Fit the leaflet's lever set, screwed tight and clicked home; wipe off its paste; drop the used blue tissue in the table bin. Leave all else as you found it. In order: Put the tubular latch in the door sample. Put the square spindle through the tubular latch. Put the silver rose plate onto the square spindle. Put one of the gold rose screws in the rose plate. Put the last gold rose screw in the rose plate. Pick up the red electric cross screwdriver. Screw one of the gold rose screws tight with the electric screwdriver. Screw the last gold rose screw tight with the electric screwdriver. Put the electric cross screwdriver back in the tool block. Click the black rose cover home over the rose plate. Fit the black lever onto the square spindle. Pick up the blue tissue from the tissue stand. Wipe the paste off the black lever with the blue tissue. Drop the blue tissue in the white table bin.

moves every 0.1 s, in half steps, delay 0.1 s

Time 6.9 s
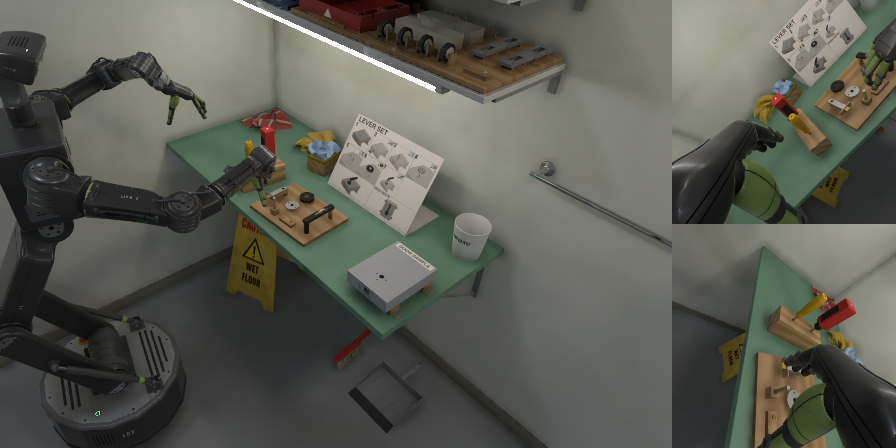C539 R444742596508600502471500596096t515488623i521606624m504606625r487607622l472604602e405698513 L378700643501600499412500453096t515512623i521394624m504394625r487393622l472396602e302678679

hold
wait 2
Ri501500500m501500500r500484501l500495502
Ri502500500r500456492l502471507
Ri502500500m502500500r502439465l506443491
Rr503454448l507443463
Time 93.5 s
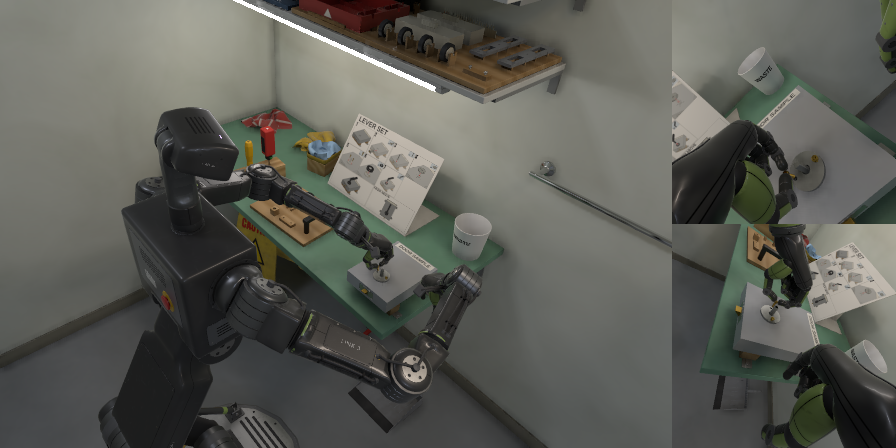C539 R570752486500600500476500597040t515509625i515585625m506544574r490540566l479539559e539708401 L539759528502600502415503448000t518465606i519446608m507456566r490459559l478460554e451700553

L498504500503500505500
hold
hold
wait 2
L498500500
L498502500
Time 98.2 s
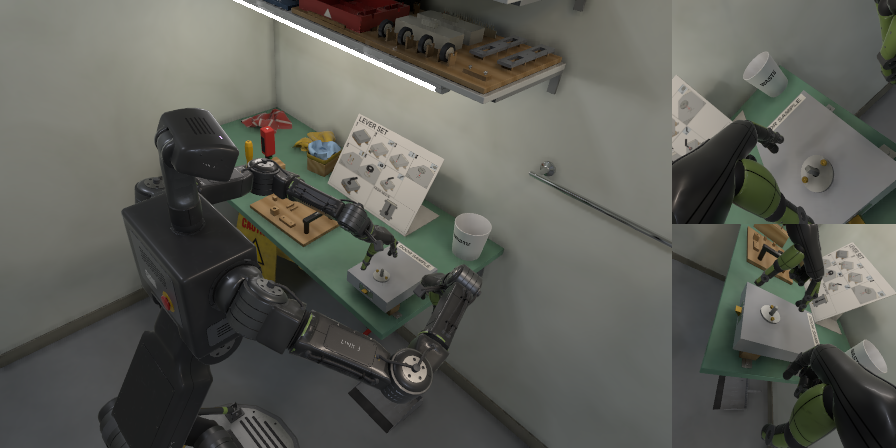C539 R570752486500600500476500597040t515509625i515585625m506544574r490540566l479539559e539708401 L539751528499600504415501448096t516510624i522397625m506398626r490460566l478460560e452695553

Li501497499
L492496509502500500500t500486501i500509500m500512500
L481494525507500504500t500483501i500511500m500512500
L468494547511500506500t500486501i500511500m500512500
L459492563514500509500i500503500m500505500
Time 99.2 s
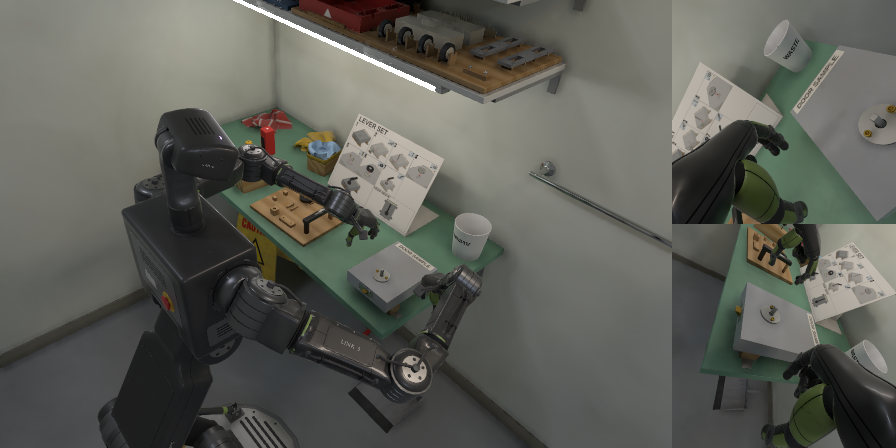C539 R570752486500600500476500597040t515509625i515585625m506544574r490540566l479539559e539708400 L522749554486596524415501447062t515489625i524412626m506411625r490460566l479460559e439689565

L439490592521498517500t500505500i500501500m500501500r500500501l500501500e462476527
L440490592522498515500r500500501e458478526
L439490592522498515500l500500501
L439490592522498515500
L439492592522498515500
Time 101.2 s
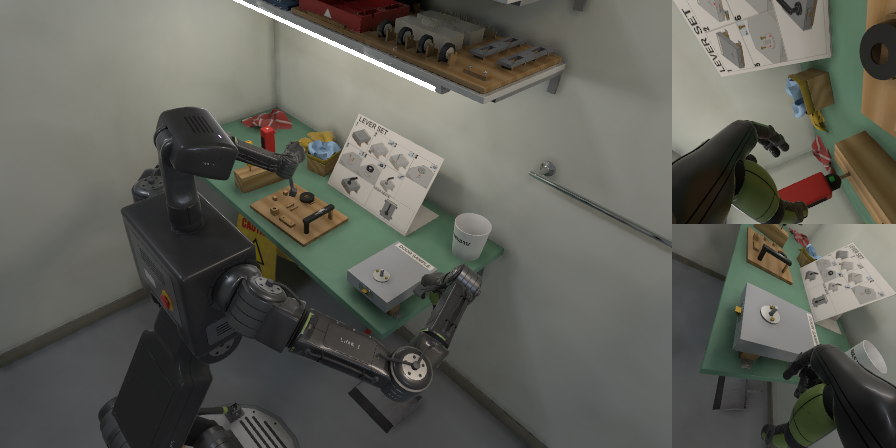C539 R570752486500600500476500597040t515509625i515585625m506544574r490540566l479539559e539707400 L457740656444531577419499442065t515493625i524413626m506413625r490460566l478461559e403684579

L461496551
L476496528
L490496510
hold
hold
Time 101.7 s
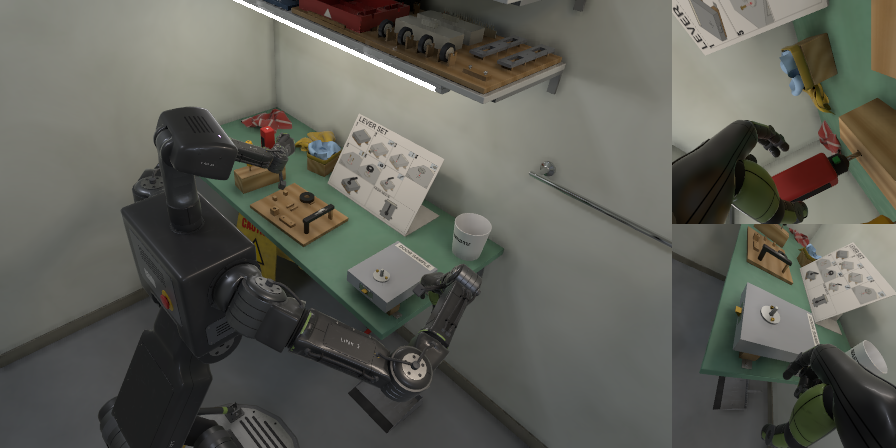C539 R570752486500600500476500597040t515509625i515585625m506544574r490540566l479539559e539707400 L450740667443526578419499442065t515493625i524413626m506413625r490460566l478461559e401686579

hold
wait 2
L499498496
hold
hold
L490500508500502500500
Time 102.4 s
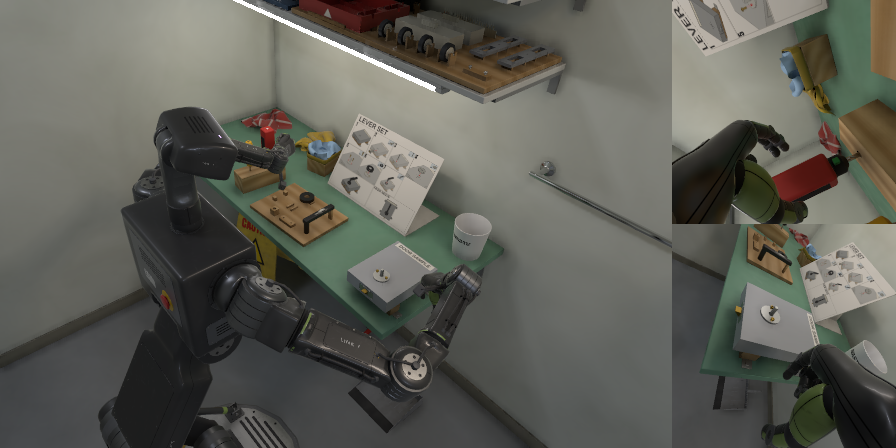C539 R570752486500600500476500597040t515509625i515585625m506544574r490540566l479539559e539707400 L450740666444526578419500442065t515493625i524413626m506413625r490460566l478461559e401686579

L483504521500504500500
L475504532500504498500
L472502535e502504498
L475500532
L483496523
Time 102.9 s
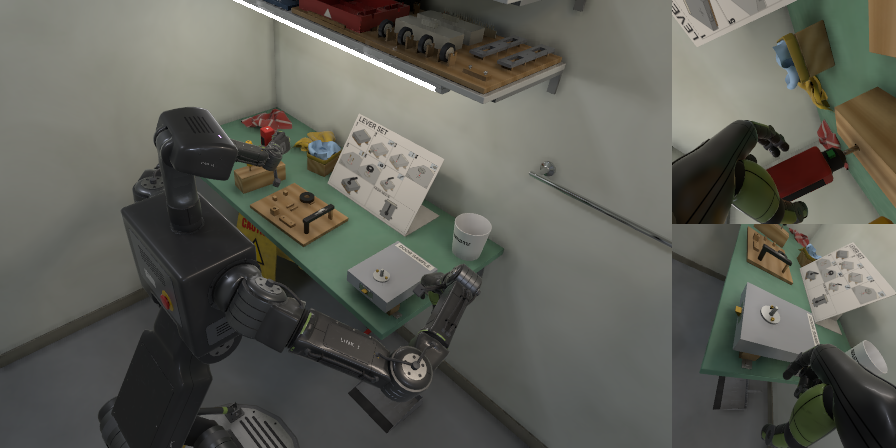C539 R570752486500600500476500597040t515509625i515585625m506544574r490540566l479539559e539707400 L444741674445526579418500443065t515493625i524413626m506413625r490460566l478461559e401687579

L489496512
hold
hold
hold
Lt500489500i500511500m500512500
hold
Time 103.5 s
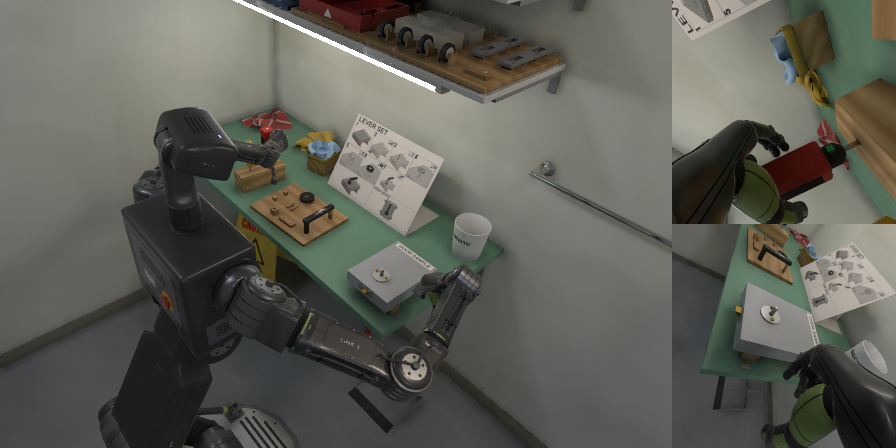C539 R570752486500600500476500597040t515509625i515585625m506544574r490540566l479539559e539707400 L443741676446526580417500444064t515493625i524414626m506413625r490460566l478461559e401688579

Lt500490500i500511500m500512500
Lt500490500m500505500
Li500506500m500505500
Lt500501499i500502499m500501499
Lt501486496i499509498m500509497r500500498l501500499
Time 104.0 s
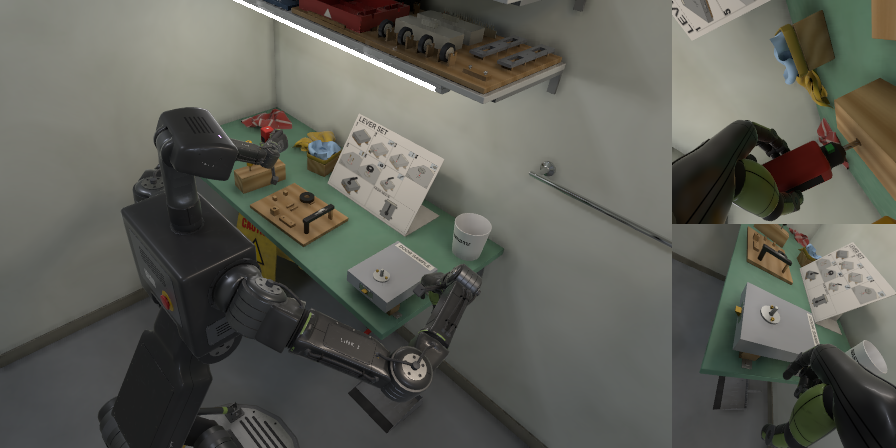C539 R570752486500600500476500597040t515509625i515585625m506544574r490540566l479539559e539707400 L443741676446526580417500444039t515480625i524426626m506426626r490460566l478461559e401688579

Lt503469490i498516496m499516494r500500497l501500497
Lt504459484i498520494m499520493r500500497
Lt504459484i498521494r500500497l501500497
Lt504459484i498522494m499521493r500500497
Lt504462485i498521494m500520493r500500497l500500498
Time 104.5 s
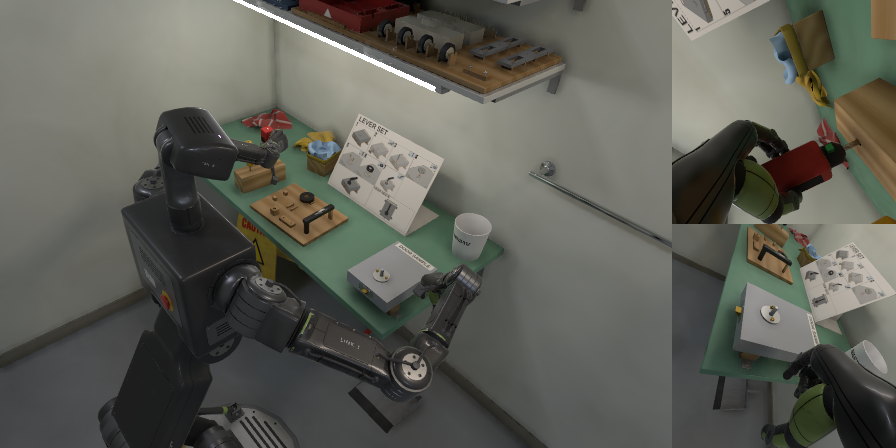C539 R570752486500600500476500597040t515509625i515585625m506544574r490540566l479539559e539707400 L443741676446526580417500444036t515479624i523428625m506428625r490460562l479461556e401688579

Lt503465488i498519495m500518494r500500497l500500498
Lt503470491i498516496m500515495l500499498
Lt502474493i499514497m499514496r500499497l500499498
L498488498t501479495i499512498m499511497l500499498
L498474498t501481495i499511498m499510497
L498456498t500482496i499510498r500499499l500499499
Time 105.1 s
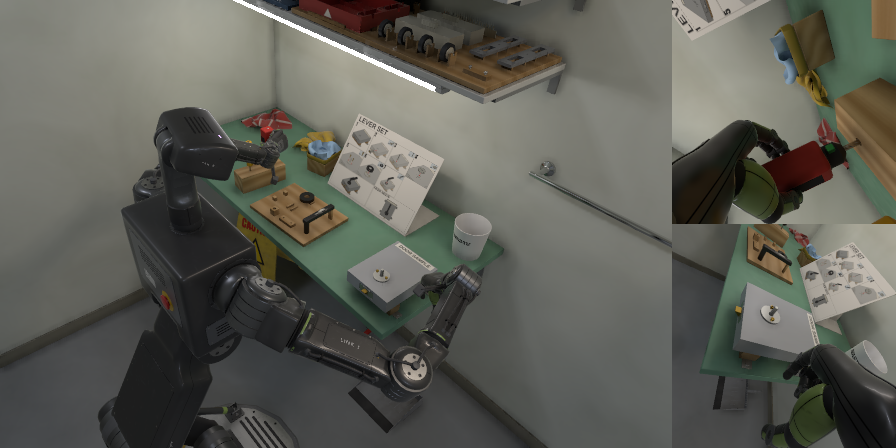C539 R570752486500600500476500597040t515509625i515585625m506544574r490540566l479539559e539707400 L443740676446527580417500444037t516480624i524428626m506428625r490460558l478459552e400687579

L499442496m500509497l500499499
L499436496t501477494i499512497m500511496r500499499
L497434495t501474493i498513497m500512496r500499499
L505436487500504500500t501473493m499513496e484464499
L514434472500508500500t501472492i498514496r499498499
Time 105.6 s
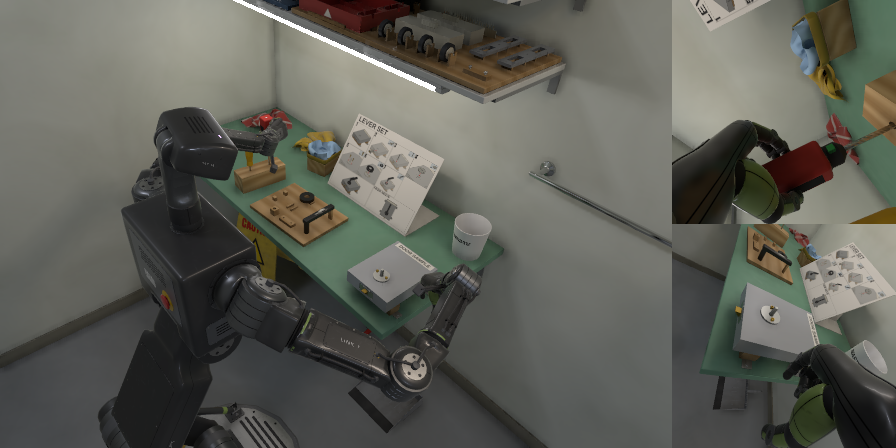C539 R570752486500600500476500597040t515509625i515585625m506544574r490540566l479539559e539707400 L443726676446526580417500444036t516480624i524429626m507428625r490458556l478458551e394678579

L529444449500514500500
L542464425500522500500
L553478409500526502500
L556482405502528502500e478484496
L556484403502530500500
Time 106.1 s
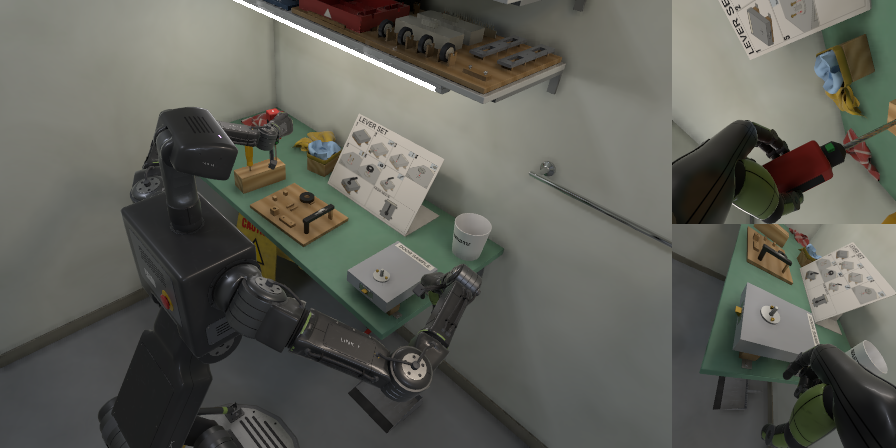C539 R570752486500600500476500597040t515509625i515585625m506544574r490540566l479539559e539707400 L455715659461526588408500460036t516480624i523429625m506429625r490457556l478458551e384673578

L556486403500530500500
L556484405500530500500t500473493
L554486405500530500500
L554486405500530500500e502492500
L554486405500530500500t500474493i499513497m500512496e512486500
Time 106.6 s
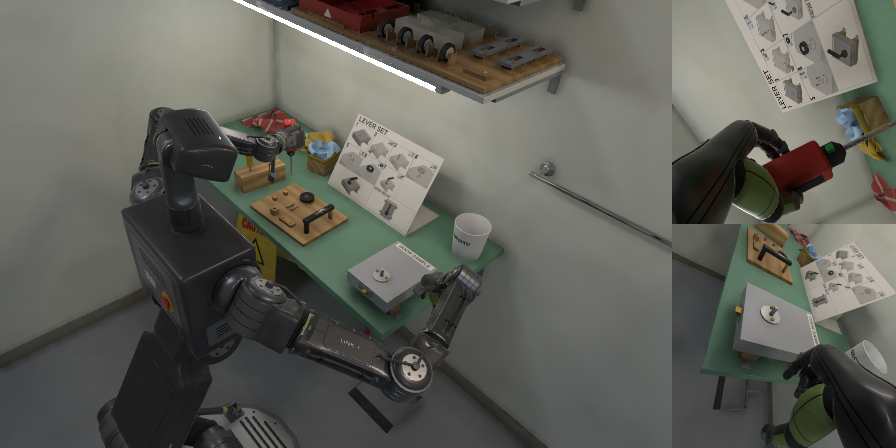C539 R570752486500600500476500597040t515509625i515585625m506544574r490540566l479539559e539707400 L471712634488526596401500487036t516480624i523429625m506429625r490457556l478458551e381672578

L554488405500530500500
L554492403500530500500t500475493i499512497
L554486405500530500500
L552490404500530500500e528488502
L552492406500530500500
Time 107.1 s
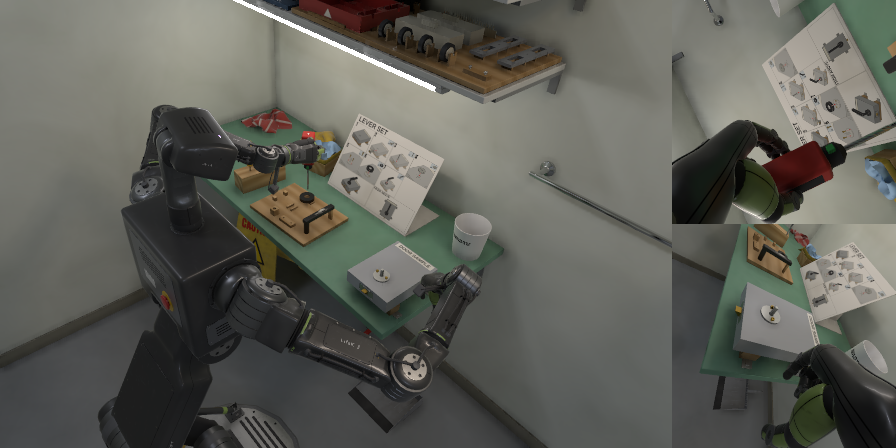C539 R570752486500600500476500597040t515509625i515585625m506544574r490540566l479539559e539707400 L486710608514527595401500515036t516480624i524429625m507429625r490457556l478458551e385669578

L554490407500532500500
L554492407500532500500
L554492407500530498500e547492499
L554494407500530500500e551488498
L554492407500530500500e549492498
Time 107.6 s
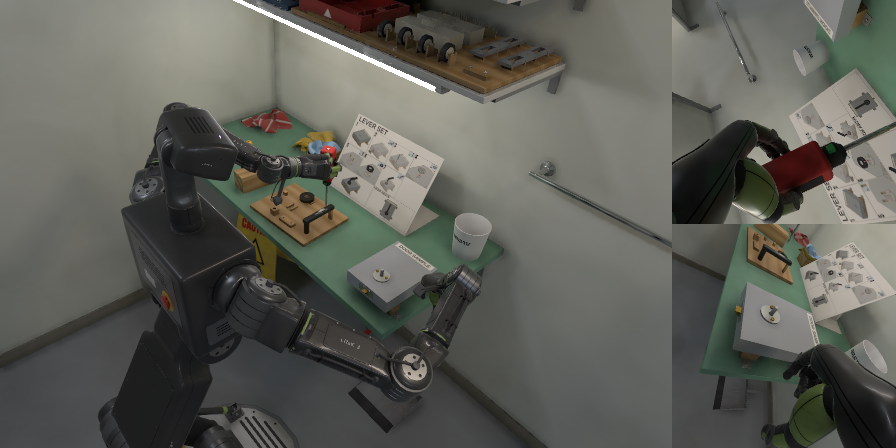C539 R570752486500600500476500597040t515509625i515585625m506544574r490540566l479539559e539707400 L502708583541526587409501542036t516480624i524429625m507429625r490457556l478458551e396667578

L554494407500530500500e556498495
L553496409500530500500e557496493
L553494409500530498500e559492490
L553496409500530498500
L555496409500528500500
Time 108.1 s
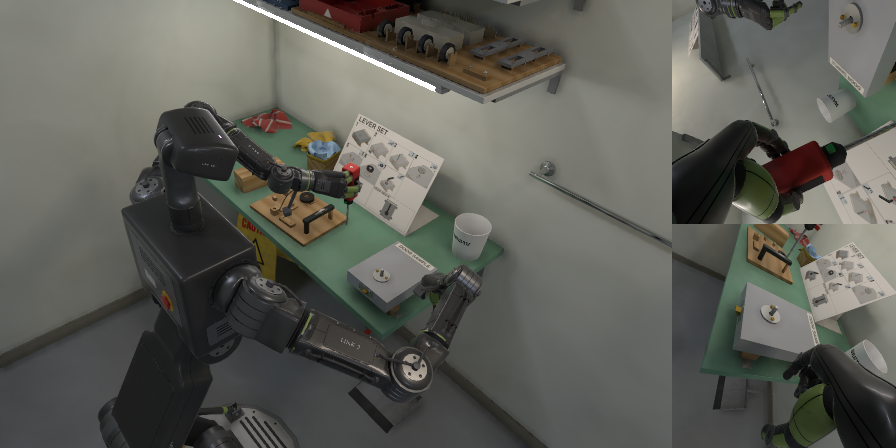C539 R570752486500600500476500597040t515509625i515585625m506544574r490540566l479539559e539707400 L518708558563526573424501565036t516480624i524429625m507429625r490457556l478458551e411666576

L555496411500528500500
L555498409500530500500e563502480
L555498411500530500500e564504476
L555498411500528498500e562504474
L552502415500528498500
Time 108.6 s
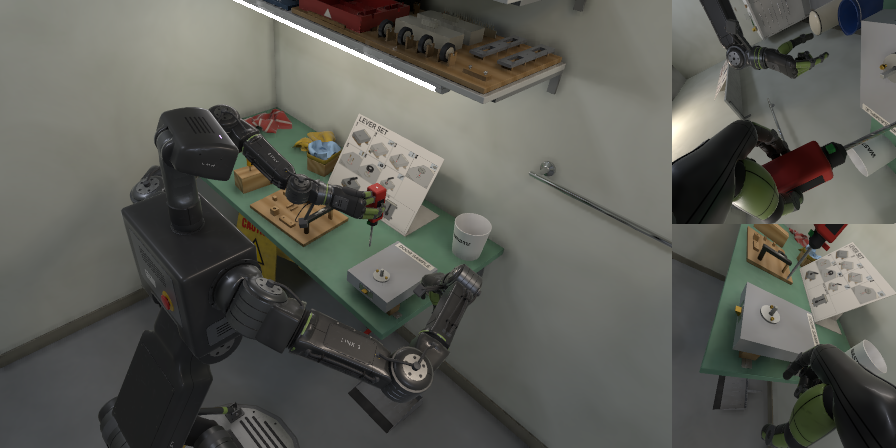C539 R570752486500600500476500597040t515509625i515585625m506544574r490540566l479539559e539707400 L535708533580527554444500583036t516480624i524429625m507429625r490457556l478458551e429667570

L543512431500522500500
L525526458500514500500
L508536481
L499534496
L496524501
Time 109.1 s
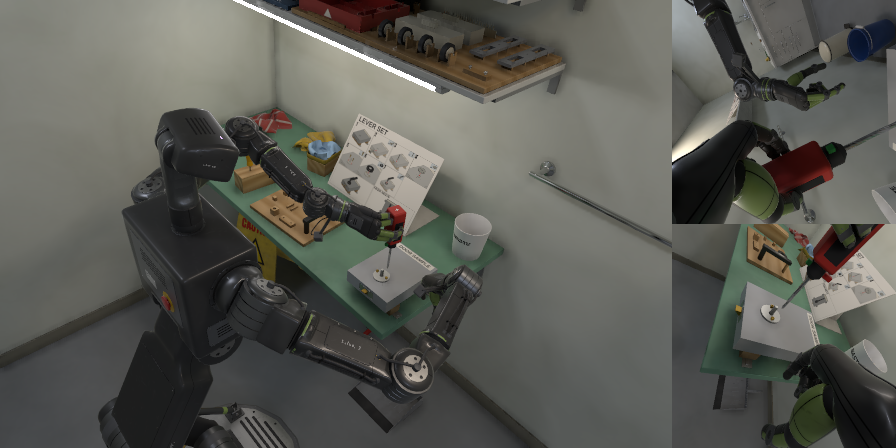C539 R570752486500600500476500597040t515509625i515585625m506544574r490540566l479539559e539707400 L544715519587527542456501590036t516480624i524429625m507429625r490457556l478458551e437675567

L496508501500502500500
hold
hold
hold
hold
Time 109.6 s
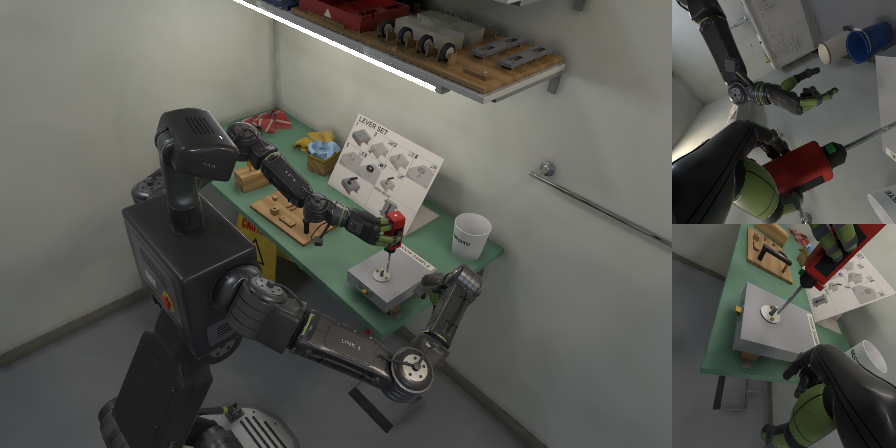C539 R570752486500600500476500597040t515509625i515585625m506544574r490540566l479539559e539707400 L544717519587527541457501590036t516480624i524429625m507429625r490457556l478458551e437676567

hold
L495496503
hold
L493496503
hold
hold
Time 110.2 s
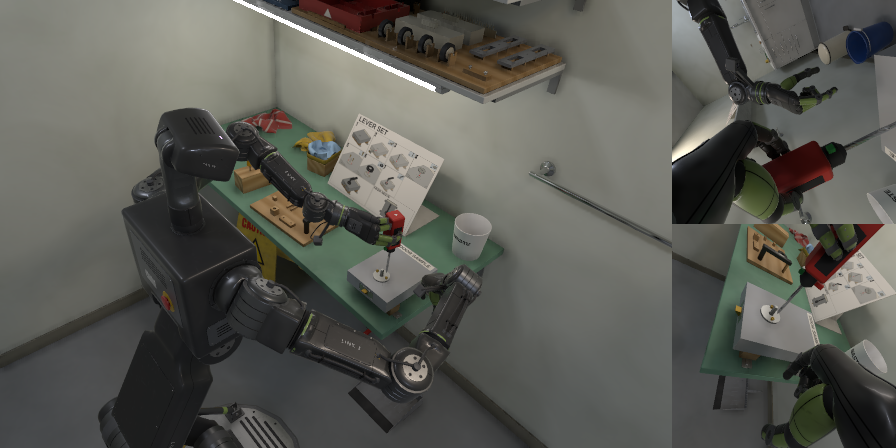C539 R570752486500600500476500597040t515509625i515585625m506544574r490540566l479539559e539707400 L543717520587527541457501590036t516480624i524429625m507429625r490457556l478458551e436676568

L497500495498502498500
L496504491
L495508493498502498500
L495506495
hold
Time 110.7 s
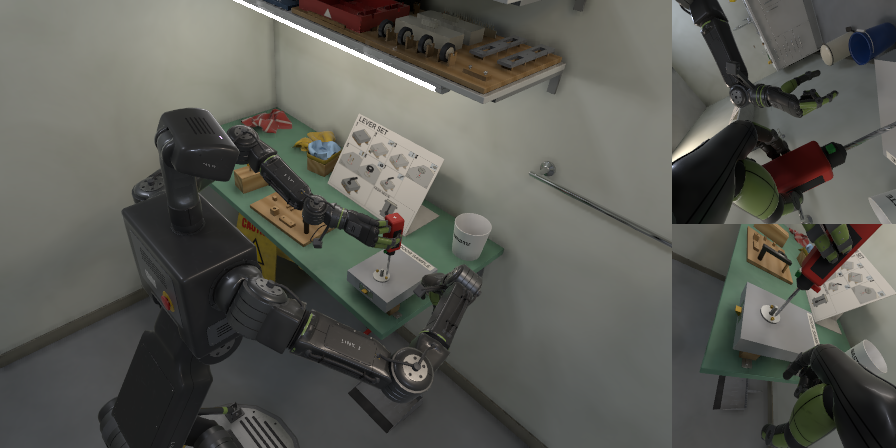C539 R570752486500600500476500597040t515509625i515585625m506544574r490540566l479539559e539707400 L543719518588526540458502591036t516480624i524429625m507429625r490457556l478458551e436680568

hold
hold
L496500499
L498504500
L498504500
L496504499
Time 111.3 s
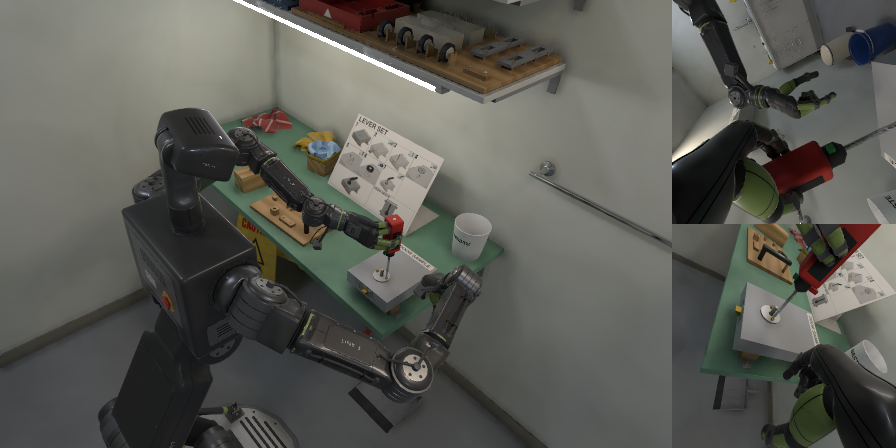C539 R570752486500600500476500597040t515509625i515585625m506544574r490540566l479539559e539707400 L543720518588526540458502591036t516480624i524429625m507429625r490457556l478458551e436681568

L496506499
L496508501
L496510501
L496512501
L498516502t503475493
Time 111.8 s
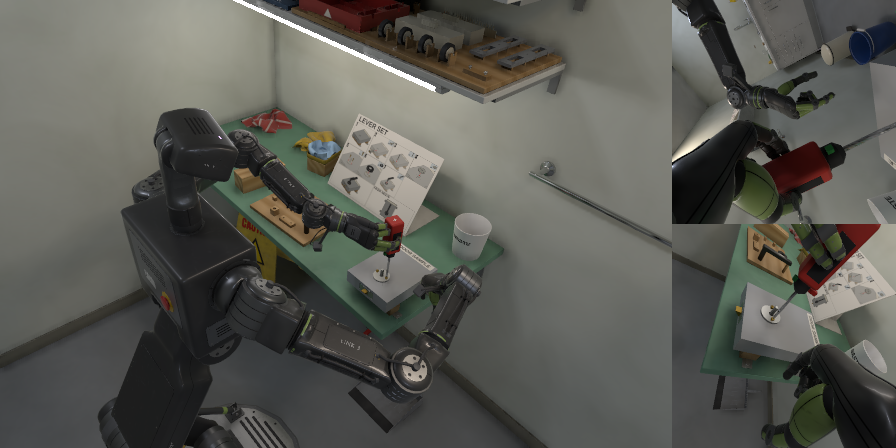C539 R570752486500600500476500597040t515509625i515585625m506544574r490540566l479539559e539707400 L543721518588525540459503591036t514480624i523429625m506429625r490457556l478458551e436683568

L498516502
L496516501
Lt505473493m500513495
hold
hold
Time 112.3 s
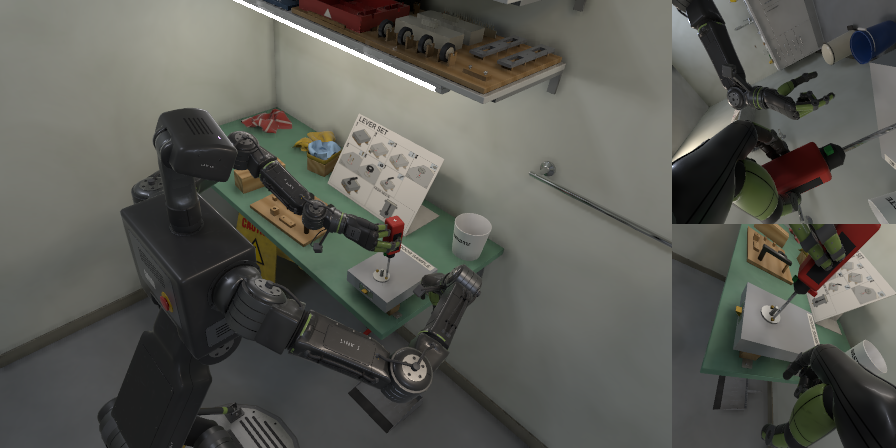C539 R570752486500600500476500597040t515509625i515585625m506544574r490540566l479539559e539707401 L543721518589524540459503591036t513480624i523429625m506428625r490457556l478458551e436684568

hold
hold
Lt506472493i499513497
hold
hold
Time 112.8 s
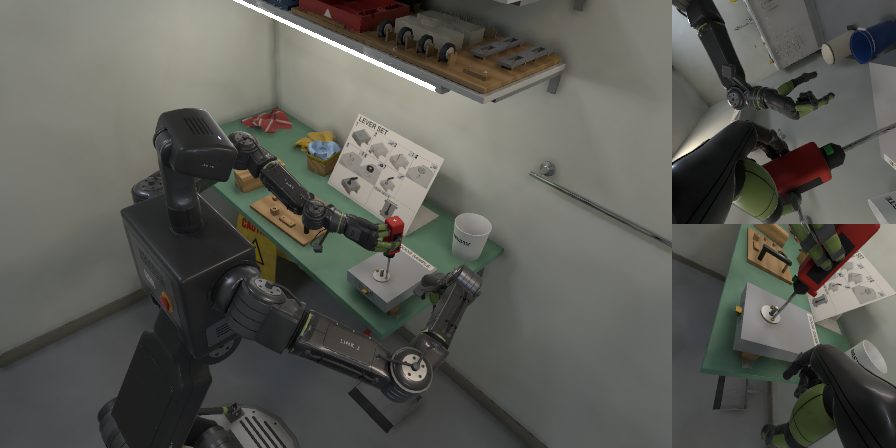C539 R570752486500600500476500597040t515509625i515585625m506544574r490540566l479539559e539707401 L543721518589524540458503591036t514480624i523429625m506428625r490457556l478458551e436683568

hold
hold
hold
hold
hold
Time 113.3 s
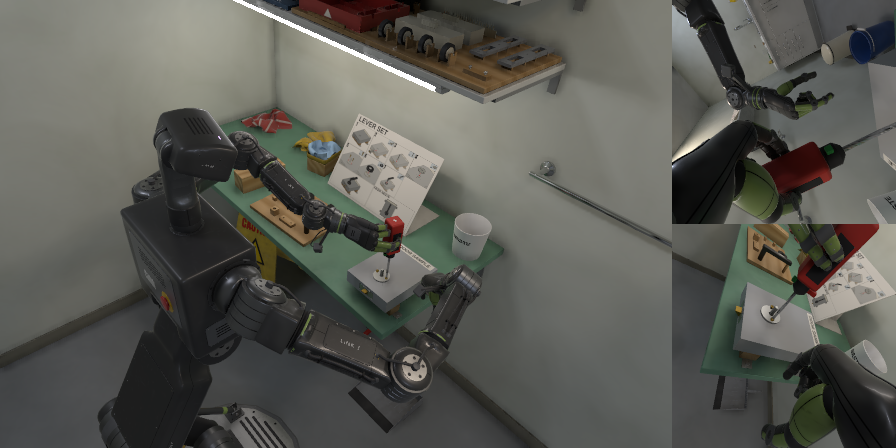C539 R570752486500600500476500597040t515509625i515585625m506544574r490540566l479539559e539707401 L543722518588524540458503591036t514480624i523429625m506429625r490457556l478458551e436683568

hold
hold
hold
L496512501
Lt506473493
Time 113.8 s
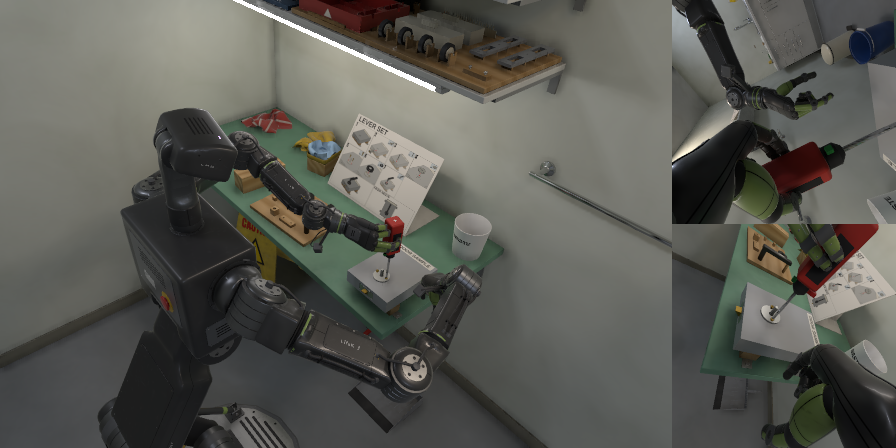C539 R570752486500600500476500597040t515509625i515585625m506544574r490540566l479539559e539707400 L543722518588525540458502591036t514480624i523429625m506429625r490457556l478458551e436683568

hold
hold
hold
hold
hold
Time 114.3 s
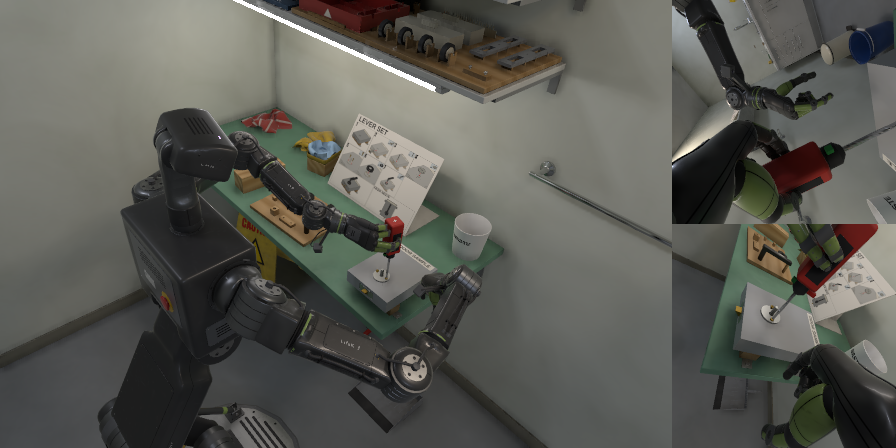C539 R570752486500600500476500597040t515509625i515585625m506544574r490540566l479539559e539707400 L543722518588525540458502591036t514480624i523429625m506429625r490457556l478458551e436683568

hold
hold
hold
hold
L496510501
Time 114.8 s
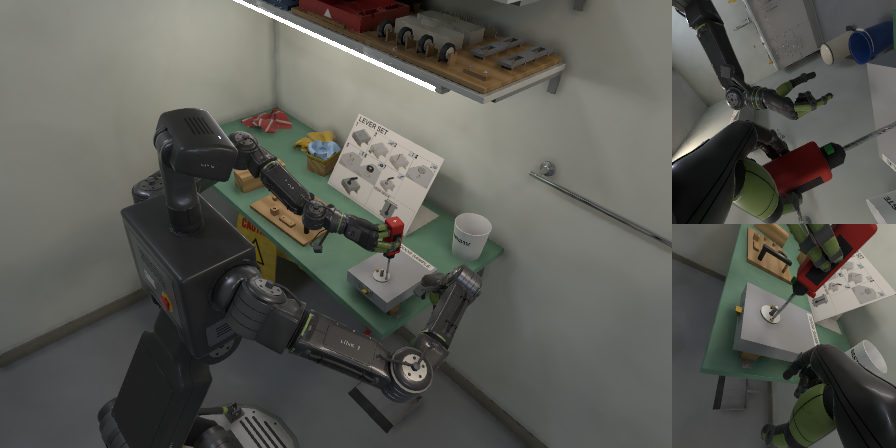C539 R570752486500600500476500597040t515509625i515585625m506544574r490540566l479539559e539707400 L543722518588525540458502591036t515480624i523429625m506429625r490457556l478458551e436683568

hold
hold
hold
hold
hold
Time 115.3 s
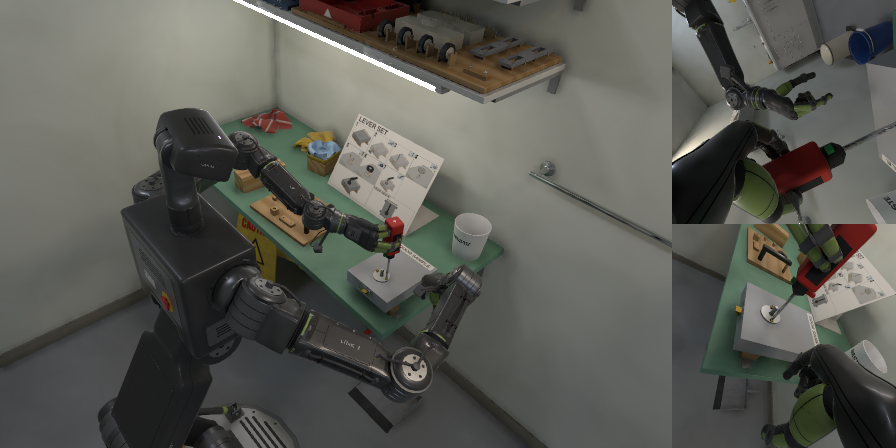C539 R570752486500600500476500597040t515509625i515585625m506544574r490540566l479539559e539707400 L543722518588525540458502591036t515480624i523429625m506429625r490457556l478458551e436684568

hold
hold
hold
hold
Lt506472492i499515496m499515494
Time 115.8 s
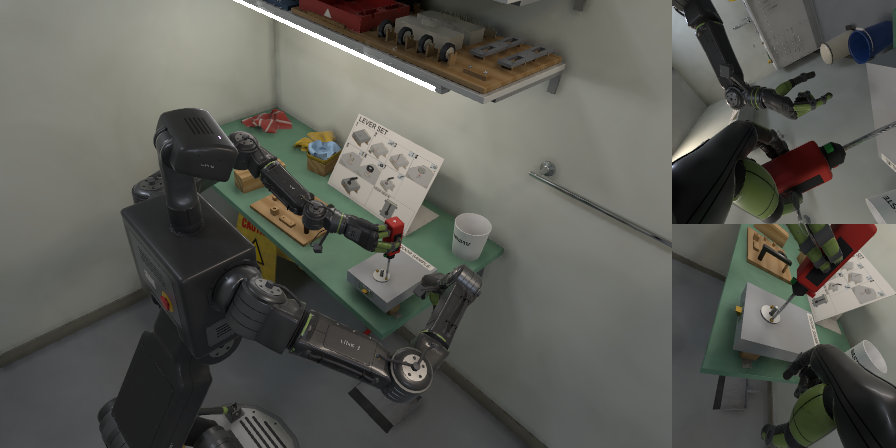C539 R570752486500600500476500597040t515509625i515585625m506544574r490540566l479539559e539707400 L543722518588525541458502591036t515479624i523428626m506428626r490457556l478458551e436683568

hold
Lt505473492i499519495m499518493
Lt505471491i498520494m500519492
L496504497
L497496495498504502500
